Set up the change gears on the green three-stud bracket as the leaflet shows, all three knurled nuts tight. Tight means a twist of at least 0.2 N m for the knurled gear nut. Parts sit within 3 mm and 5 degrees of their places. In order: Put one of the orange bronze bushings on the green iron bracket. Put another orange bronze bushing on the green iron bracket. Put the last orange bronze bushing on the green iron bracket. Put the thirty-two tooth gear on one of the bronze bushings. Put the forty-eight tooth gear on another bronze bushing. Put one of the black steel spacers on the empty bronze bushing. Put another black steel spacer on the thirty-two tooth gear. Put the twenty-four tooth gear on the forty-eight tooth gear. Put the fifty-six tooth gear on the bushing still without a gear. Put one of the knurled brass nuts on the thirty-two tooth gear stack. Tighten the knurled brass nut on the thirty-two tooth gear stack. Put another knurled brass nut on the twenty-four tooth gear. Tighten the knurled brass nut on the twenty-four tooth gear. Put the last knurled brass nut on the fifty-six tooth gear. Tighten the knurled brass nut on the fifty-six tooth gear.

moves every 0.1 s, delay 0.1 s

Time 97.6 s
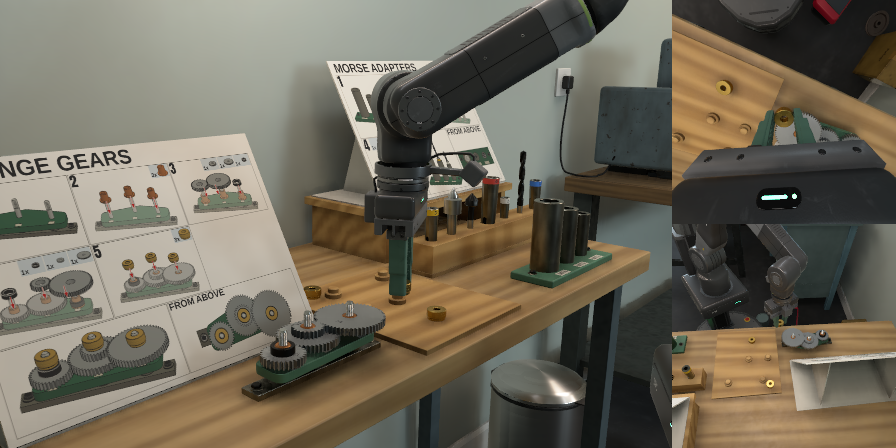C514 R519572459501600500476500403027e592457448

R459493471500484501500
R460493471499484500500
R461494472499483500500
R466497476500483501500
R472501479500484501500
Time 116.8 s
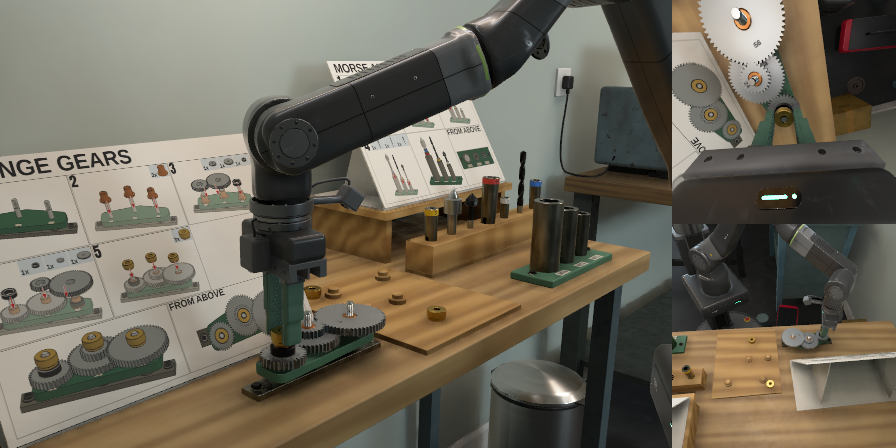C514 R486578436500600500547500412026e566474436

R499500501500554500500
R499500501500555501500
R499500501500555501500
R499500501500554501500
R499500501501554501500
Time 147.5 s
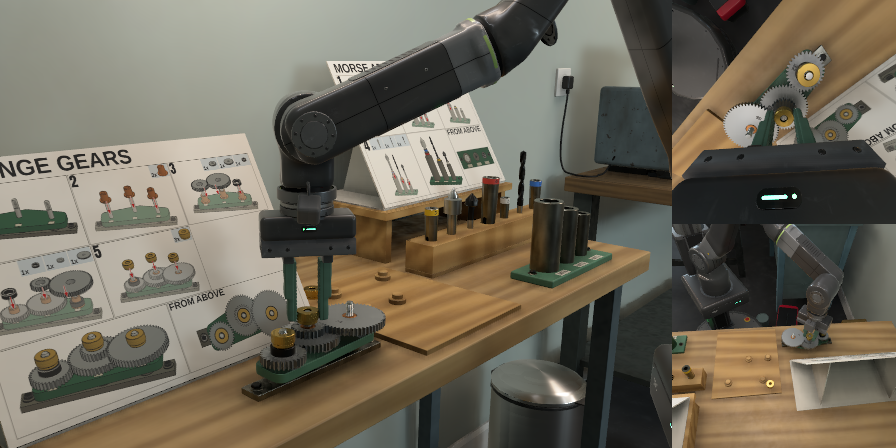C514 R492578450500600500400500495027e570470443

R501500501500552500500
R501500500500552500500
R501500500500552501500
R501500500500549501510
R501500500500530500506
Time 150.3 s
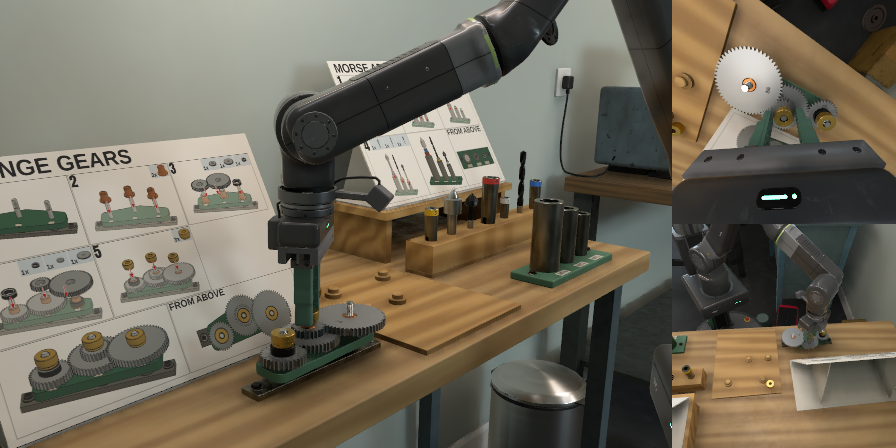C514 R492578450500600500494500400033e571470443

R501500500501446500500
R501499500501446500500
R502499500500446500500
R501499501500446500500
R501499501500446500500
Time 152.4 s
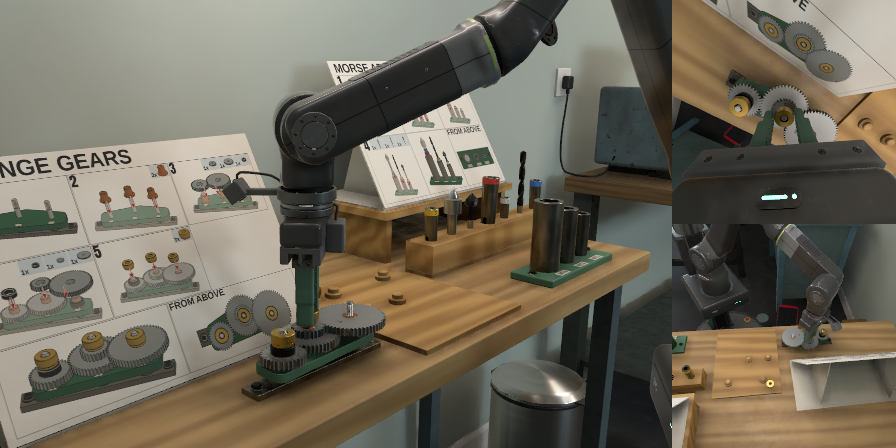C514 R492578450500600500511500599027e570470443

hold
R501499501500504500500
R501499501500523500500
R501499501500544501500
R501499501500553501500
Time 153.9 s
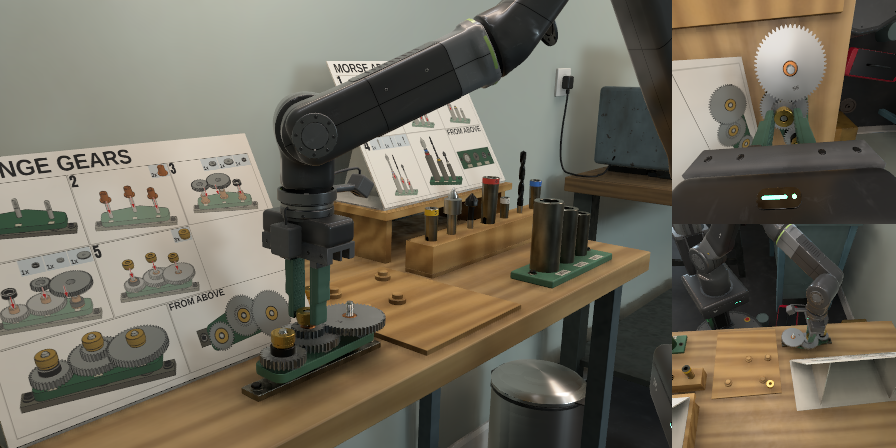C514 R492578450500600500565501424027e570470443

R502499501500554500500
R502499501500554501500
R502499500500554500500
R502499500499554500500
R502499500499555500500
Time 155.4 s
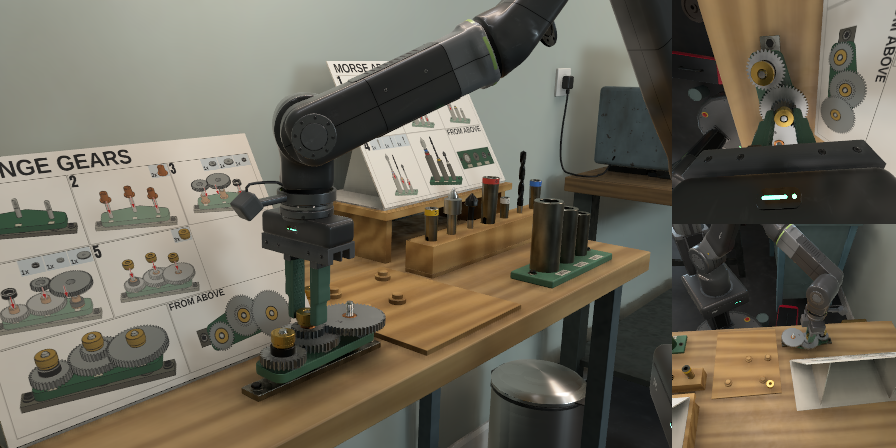C514 R492578450500600500434500575027e570470443

R501499501500531501506
R501499501500510500500
hold
hold
hold
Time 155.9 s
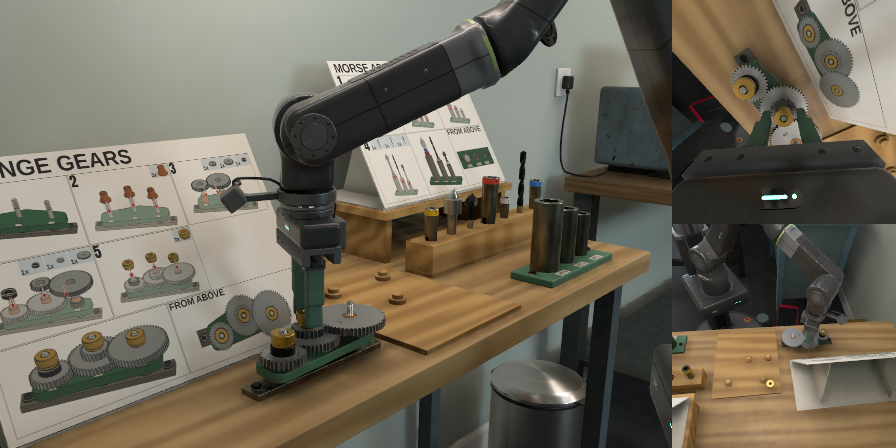C514 R492578451500600500467500594033e570470443

hold
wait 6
R501499501500477500500
R501499501500454500500
R501499500500447500500
R501500500500446500500
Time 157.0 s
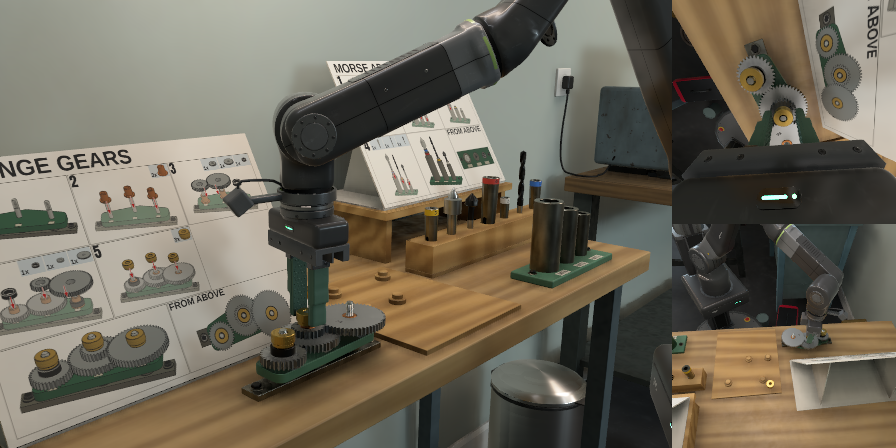C514 R492578451500600501436500577033e570470443

R501500500500446500500
R502499501500446500500
R502499501500445500500
R501499500500445500500
R501499500500446500500
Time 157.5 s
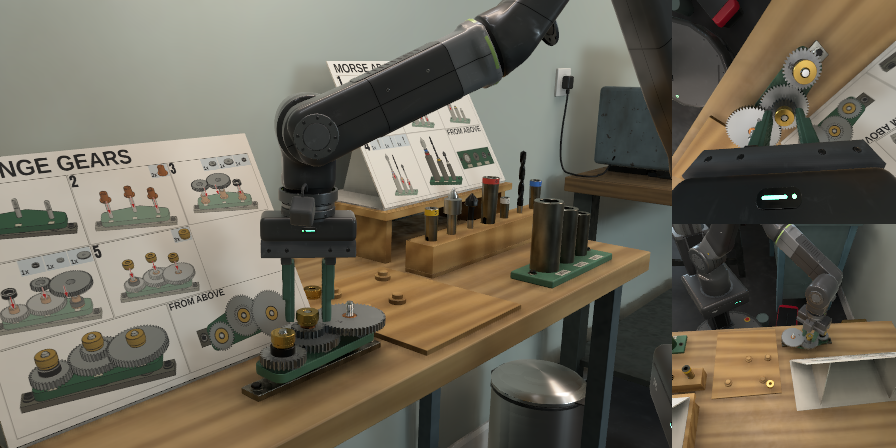C514 R492578451499600501401500484033e571470443

R501499500500446500500
R501499501500446499500
R501499501500446499500
R501500500500446500500
R501499500500446501500
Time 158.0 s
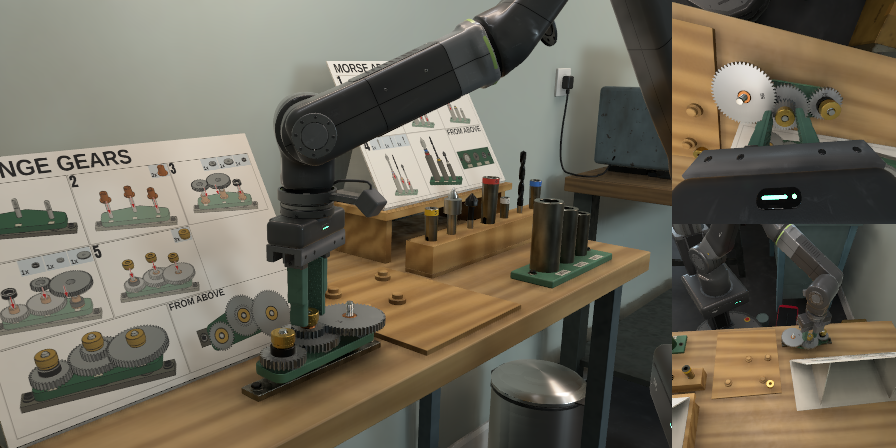C514 R492578451500600500463500407033e570470443

R501499500500446500500
R501499501500445500500
R501500500500445500500
R501499500500446500500
R501499500501446500500
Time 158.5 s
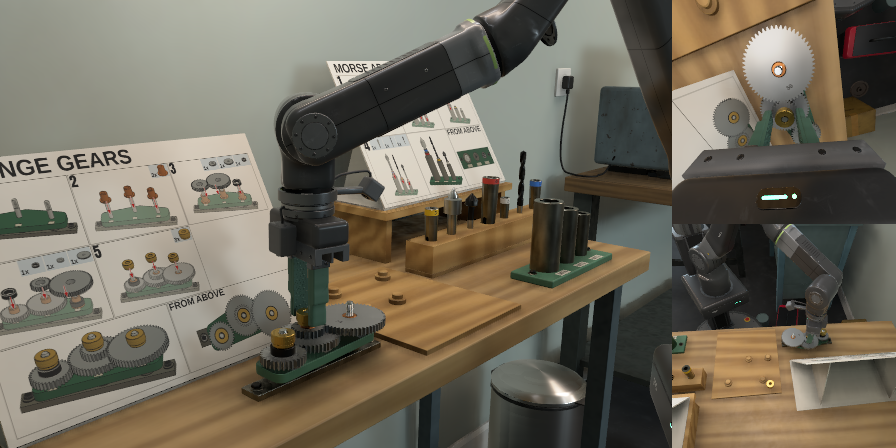C514 R492578451500600500562500422033e570470443

R501499501500446501500
R501499500500446500500
R501499501500446500500
R501500500500446500500
R501499501500446500500
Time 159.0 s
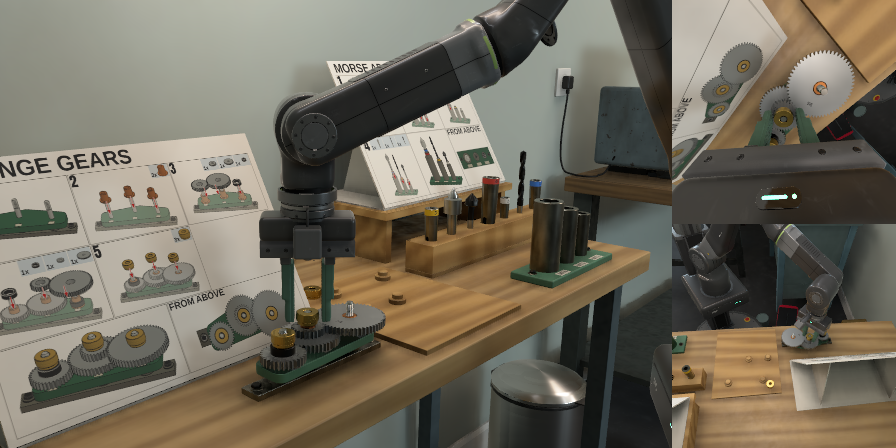C514 R492578451500600500599500514033e570470443

R501499500500445500500
R501499500500445501500
R501499500500446501500
R501499501500450500500
R501499501500469500500
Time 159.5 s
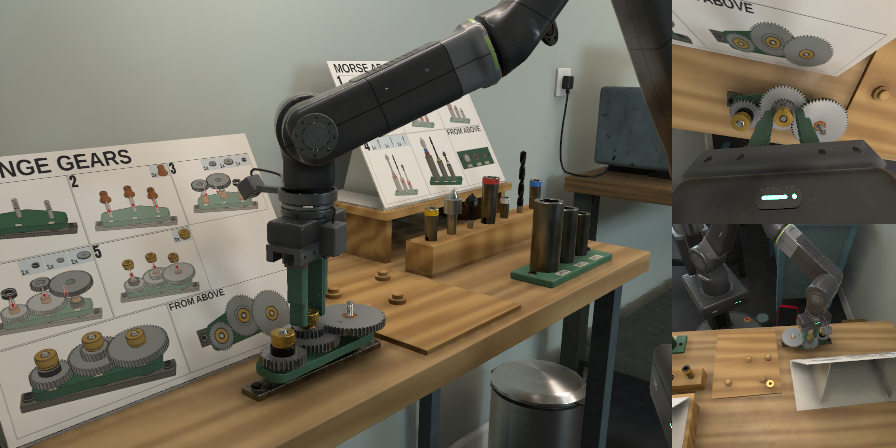C514 R492578451500600500538500592033e571470443

R501500500500489500500
R501499500
R501499500500500500481
hold
hold
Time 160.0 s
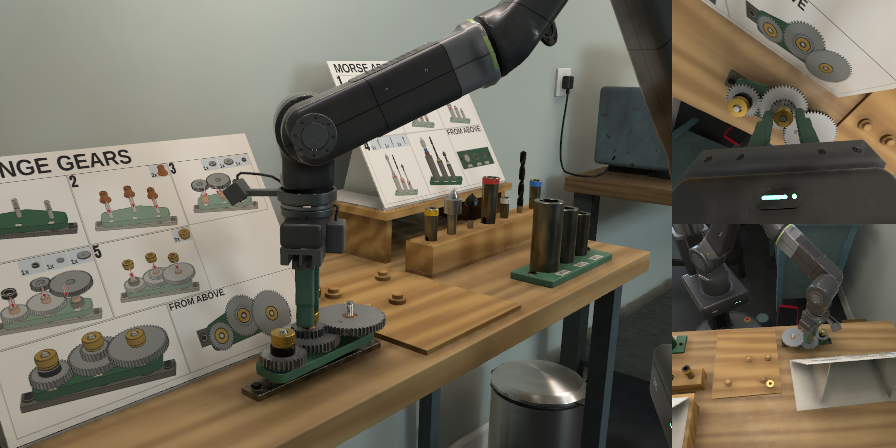C514 R492578451500600500511500599033e570470443

hold
hold
hold
R501499501500504500500
R501499501500524500500
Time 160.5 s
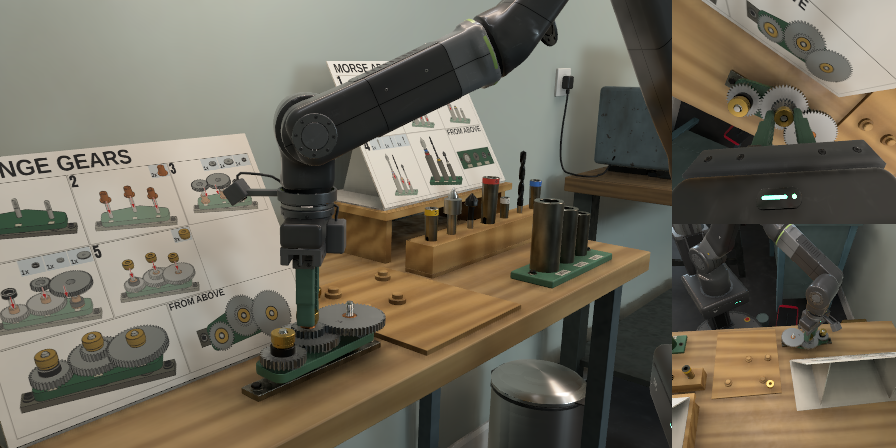C514 R492578450500600500512500599027e570470443

R501499501500544500500
R501499501500552500500
R501499501500554500500
R501499501500555500500
R501499501500554500500
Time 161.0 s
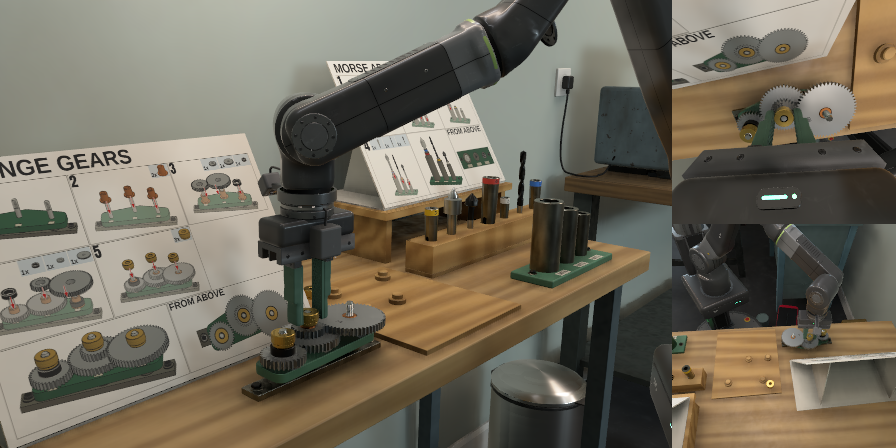C514 R492578450500600500583500556027e570470443

R501499502500554500500
R501499502500555500500
R501499502500555500500
R502499502500554500500
R502499502500554500500
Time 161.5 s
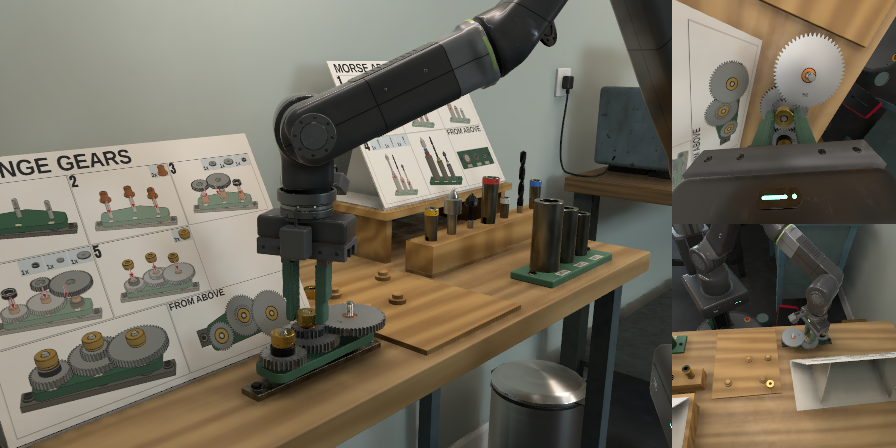C514 R492578450500600500590500457027e570470443

R502499502500554500500
R502499501500554500500
R502499501500555500500
R502499501500555500500
R502499501500554500500
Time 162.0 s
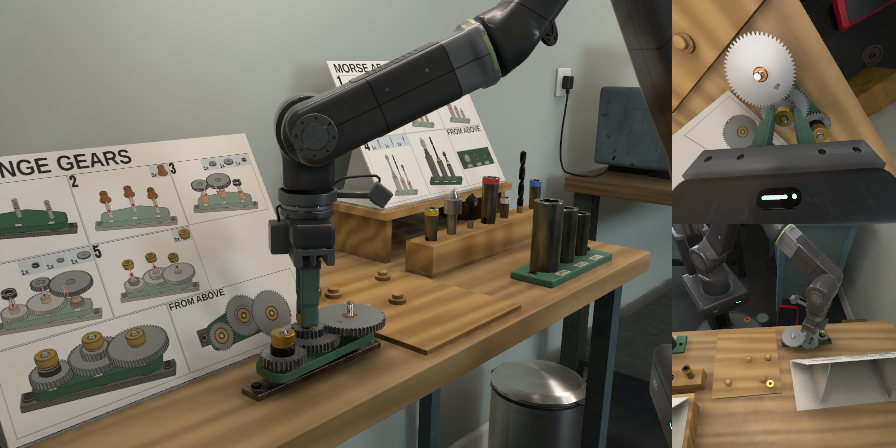C514 R492578450499600500508500400027e571470443

R502499501500554500500
R502499501500554500500
R502499501500554500500
R502499501500555500500
R502499501499555500500
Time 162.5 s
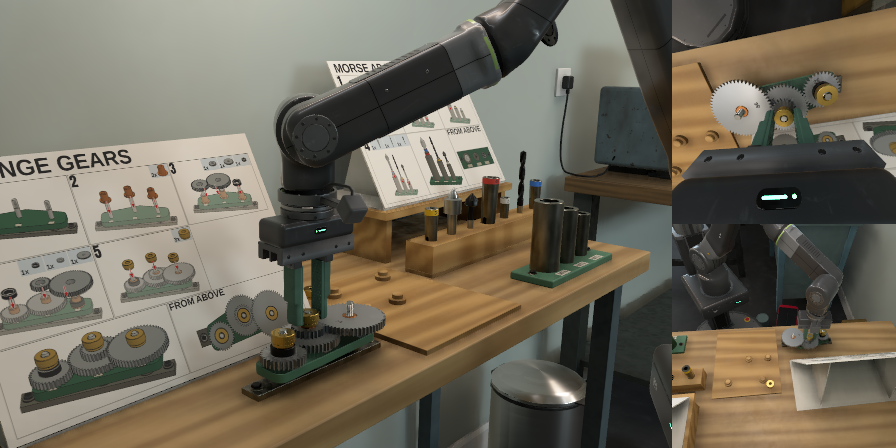C514 R492578451500600501418500442027e570470443

R502499501499554500500
R502499501500554500500
R502499501500554500500
R501499501500555500500
R501499501500555500500
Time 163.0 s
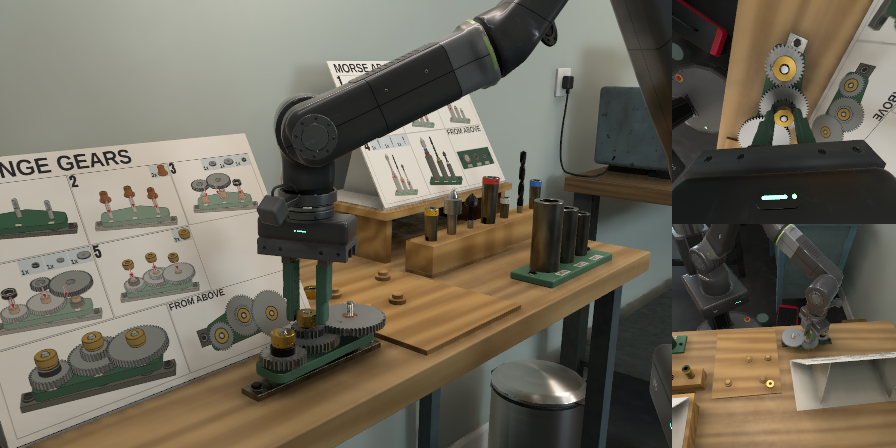C514 R492579451500600500409500542027e570470443

R501499501500554500500
R501499501500550500510
R501499501500531500506
R501499501500511500500
hold
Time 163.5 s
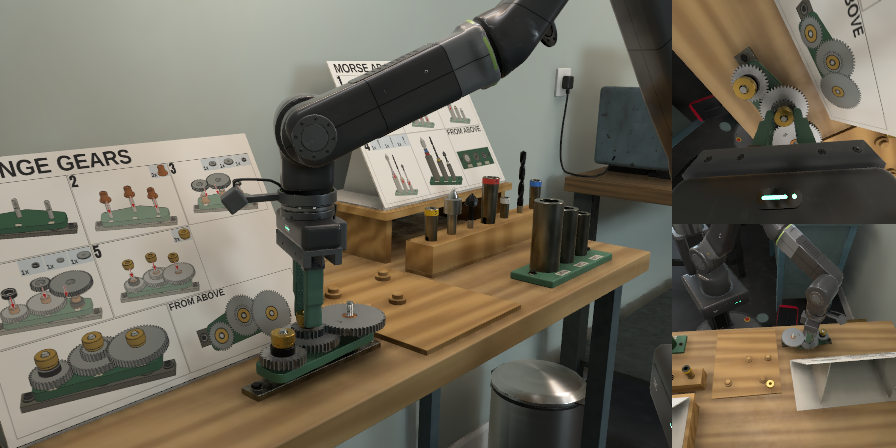C514 R492579450500600500466500594027e570470443

hold
hold
hold
hold
R501500500500477500500
R501500500500454500500
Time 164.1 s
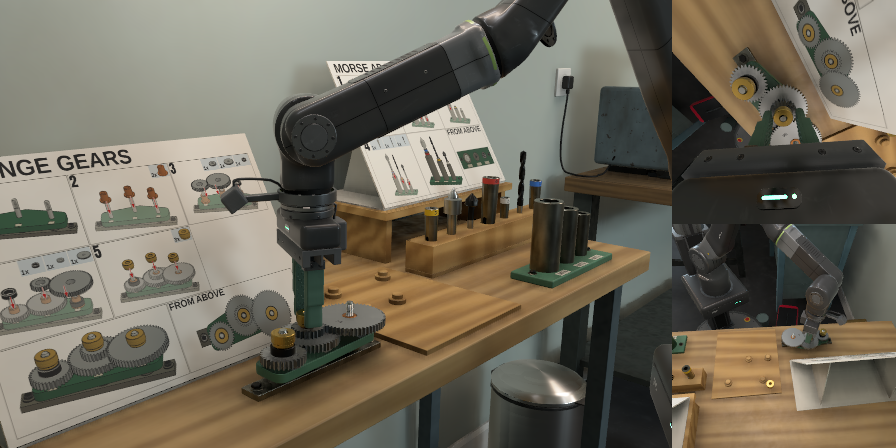C514 R492579451500600500462500593033e570470443

R501499500500446500500
R501499501500445500500
R501499501500446500500
R501499500500446500500
R501499500500446500500
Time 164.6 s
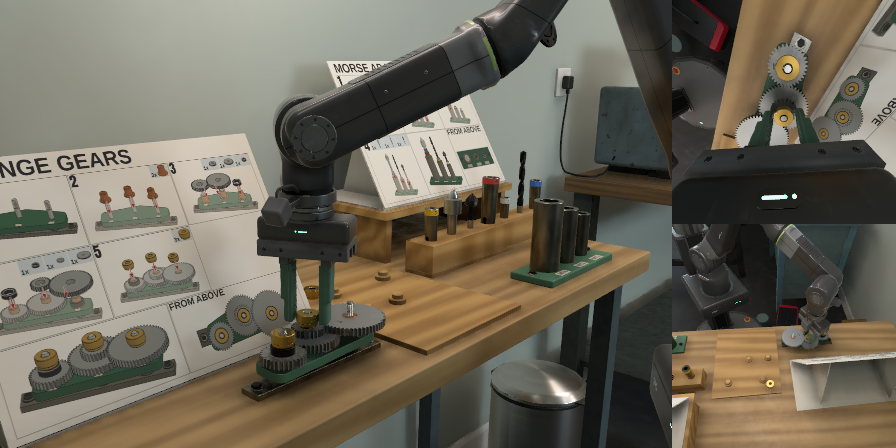C514 R492579451500600500401500516033e570470443

R501499500500446500500
R501499500500445500500
R501499500500445500500
R502499501500446500500
R502499501500446500500
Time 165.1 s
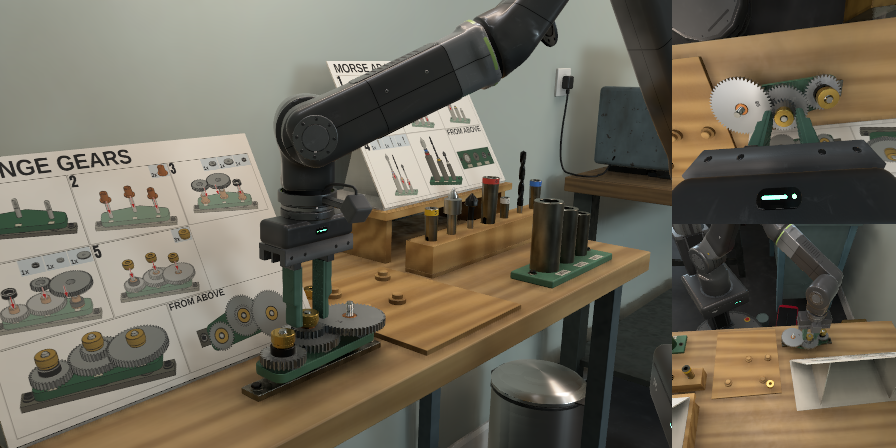C514 R492579451500600500437500422033e570470443

R501499500500446500500
R500500500500446500500
R501500500500446500500
R501499501500446500500
R501499501501445500500
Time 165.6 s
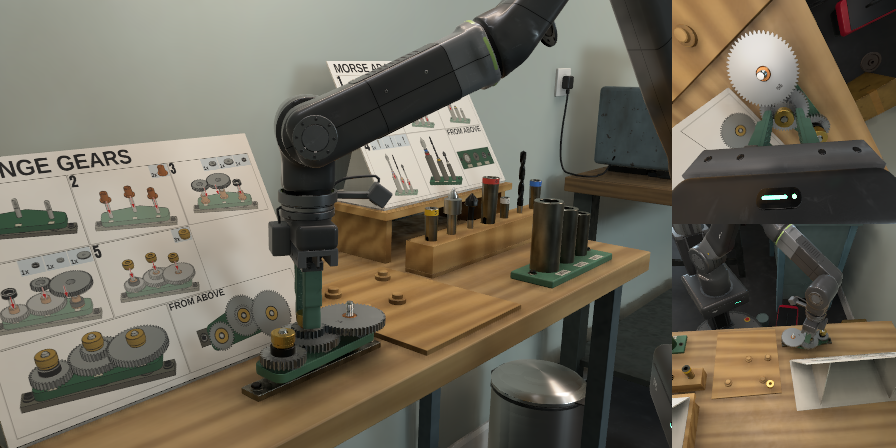C514 R492579451500600500535500406033e570470443

R501499500501445500500
R501499500500446500500
R501499500500446500500
R501499500500446500500
R501499500500446500500
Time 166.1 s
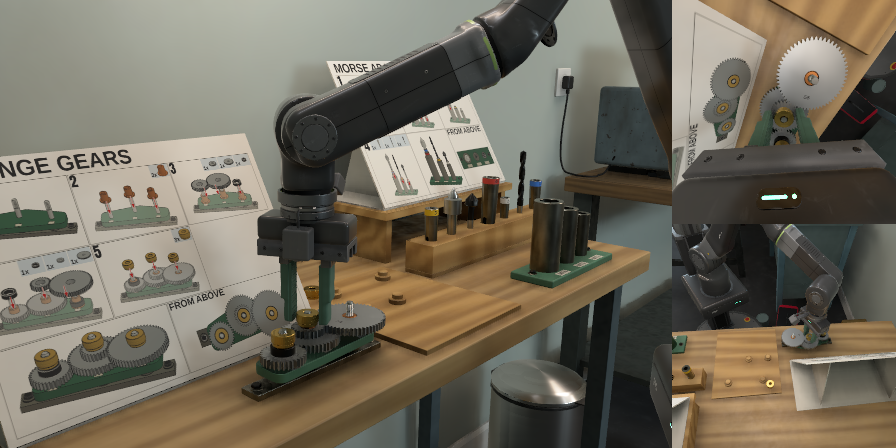C514 R492579451500600500599500483033e570470443

R501499501500446500500
R501499501500446500500
R501499500500445500500
R501500500500445501500
R501500500500446501500
